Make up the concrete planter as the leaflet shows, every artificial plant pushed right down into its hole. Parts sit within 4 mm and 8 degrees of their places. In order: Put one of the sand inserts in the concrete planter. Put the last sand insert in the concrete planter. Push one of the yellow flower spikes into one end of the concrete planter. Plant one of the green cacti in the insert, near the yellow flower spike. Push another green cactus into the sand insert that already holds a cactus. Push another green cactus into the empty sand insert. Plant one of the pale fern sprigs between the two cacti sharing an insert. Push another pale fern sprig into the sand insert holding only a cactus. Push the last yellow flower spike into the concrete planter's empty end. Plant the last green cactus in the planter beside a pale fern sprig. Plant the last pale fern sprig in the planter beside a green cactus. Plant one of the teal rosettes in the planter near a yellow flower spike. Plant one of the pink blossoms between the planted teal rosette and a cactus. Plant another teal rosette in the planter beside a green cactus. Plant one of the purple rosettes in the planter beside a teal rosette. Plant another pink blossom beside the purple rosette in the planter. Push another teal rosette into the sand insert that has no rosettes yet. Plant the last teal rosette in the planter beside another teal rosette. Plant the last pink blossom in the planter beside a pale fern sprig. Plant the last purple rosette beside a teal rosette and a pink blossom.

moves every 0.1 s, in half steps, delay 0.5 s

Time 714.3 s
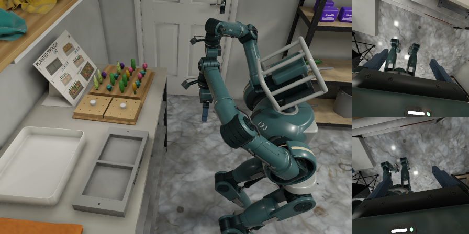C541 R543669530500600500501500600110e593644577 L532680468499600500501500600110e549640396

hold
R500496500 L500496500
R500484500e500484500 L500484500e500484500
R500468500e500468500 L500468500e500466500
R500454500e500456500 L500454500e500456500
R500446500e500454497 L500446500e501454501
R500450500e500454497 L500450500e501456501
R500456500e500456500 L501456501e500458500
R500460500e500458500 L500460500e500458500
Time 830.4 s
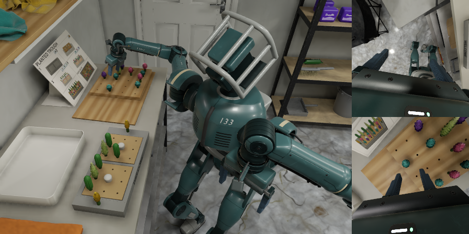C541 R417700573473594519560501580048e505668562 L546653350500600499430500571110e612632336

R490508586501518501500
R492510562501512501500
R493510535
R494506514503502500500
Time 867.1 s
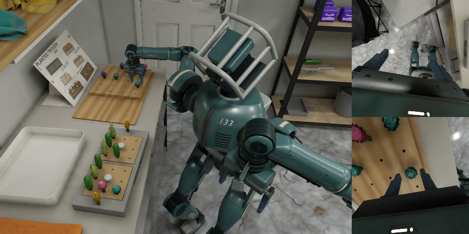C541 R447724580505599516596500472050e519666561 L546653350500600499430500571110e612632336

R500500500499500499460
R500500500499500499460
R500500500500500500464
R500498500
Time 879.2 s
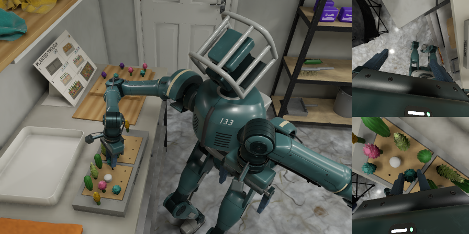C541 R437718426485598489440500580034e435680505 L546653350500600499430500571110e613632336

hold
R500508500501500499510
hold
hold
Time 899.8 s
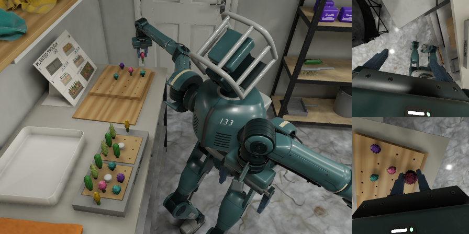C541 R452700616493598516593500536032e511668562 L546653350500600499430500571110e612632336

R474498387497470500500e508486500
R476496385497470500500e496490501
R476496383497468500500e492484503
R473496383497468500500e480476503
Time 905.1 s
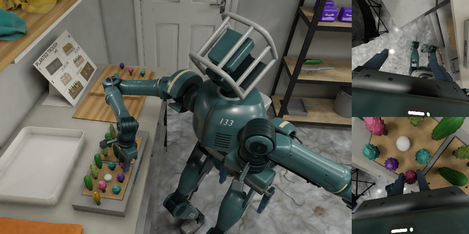C541 R450722424486598490440500580034e433676500 L546653350500600499430500571110e612632336

R497418503500504500500
R492408514500508500500
R483414537500514500500
R469436565500518497500
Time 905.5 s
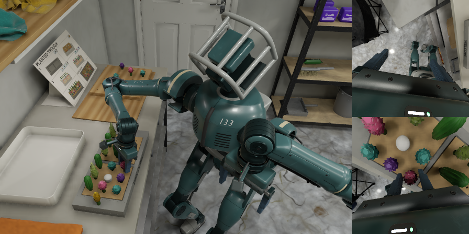C541 R450722424486599490440500580042e433676500 L546653350500600499430500571110e612632336

R458466585500522497500
R453490598500524497500
R453502600500524497500
R458506602500526497500
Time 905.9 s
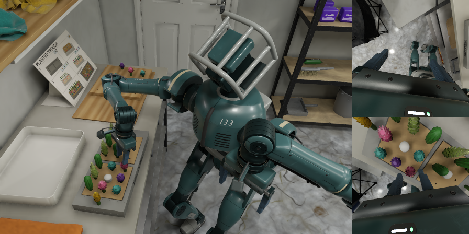C541 R450707425486598490442500582042e432670499 L546653350500600499430500571110e612632336

R461508605500528497500
R468508606500530497500
R472508608500532497500
R478508610500532497500e591486573
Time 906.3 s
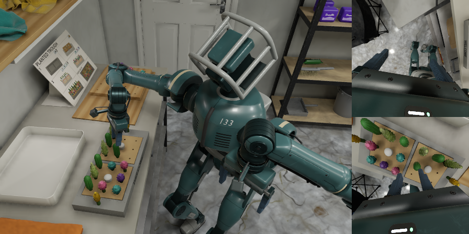C541 R442698442486599492455501590042e438666517 L546653350500600499430500571110e612632336

R483506610500532497500
R489506613500534497500
R496508612500536497500
R502508612500536497500
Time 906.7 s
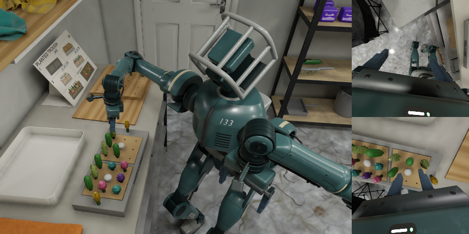C541 R434700463487599493474503597042e453662539 L546653350500600499430500571110e612632336

R507508612500536497500e591500528
R511506610500536497500
R517506610499536496500
R520506610499536496500
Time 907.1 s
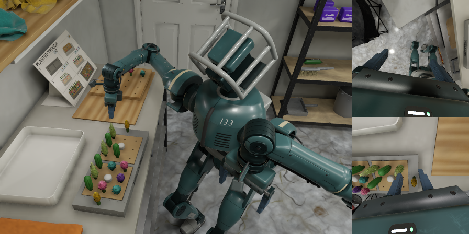C541 R430701487488599496498504600042e473659553 L546653350500600499430500571110e612632336

R521508612501536496500
R521508609501536496508e564500501
R521506609500536497500e555504499
R520506610500534497500e548502497
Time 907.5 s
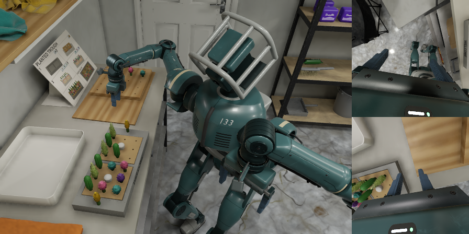C541 R431703510490599498524505597042e493659560 L546653350500600499430500571110e612632336

R521506609500532497500e535498496
R521508609500532494500e528500497
R521506609500532497500e521508499
R521508609500532497500e511518500
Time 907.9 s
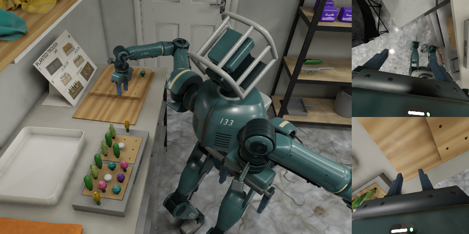C541 R436705533492600499548504588043e509658561 L546653350500600499430500571110e612632336

R521508609500530497500e506516500
R521508609500528497500e496512501
R520506610500526497500
R520510607501524496500
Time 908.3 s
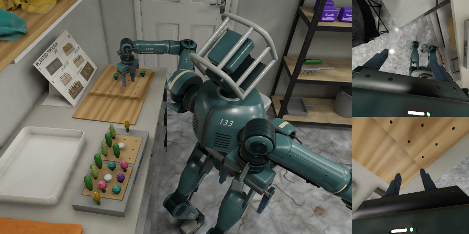C541 R440706556495600500568503573050e518658561 L546653350500600499430500571110e612632336

R520514607503522497500
R519518600501518499500
R516524589501516499500
R510526564501512499500e467516501
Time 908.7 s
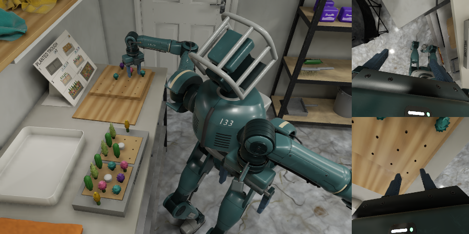C541 R445708579497600500582503557050e519661561 L546653350500600499430500571110e612632336

R504526535
R500518514501502501500
hold
R499502501
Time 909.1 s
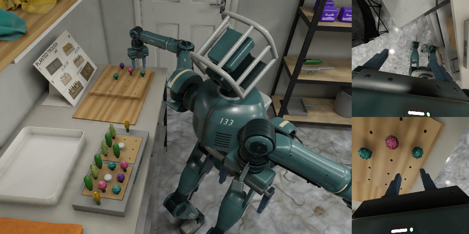C541 R450711601499600499590501543050e514661561 L546653350500600499430500571110e612632336

hold
hold
hold
R503512500
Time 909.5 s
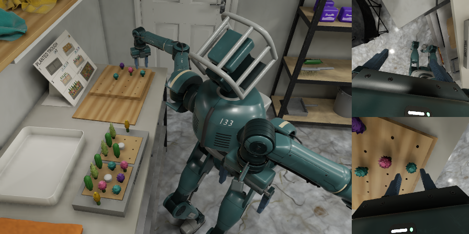C541 R451716610500600499593500537050e509663562 L546653350500600499430500571110e612632336

R504526501
R504542501499500499500
R503548500
R500540500
R500526500
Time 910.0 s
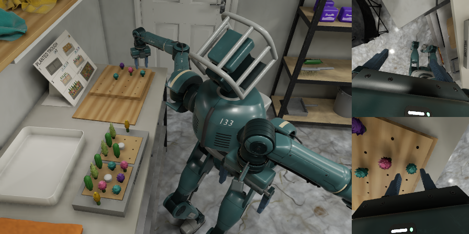C541 R451716610499600500593501537050e509664562 L546653350500600499430500571110e612632336

R500514500
hold
hold
R500500500500500500460
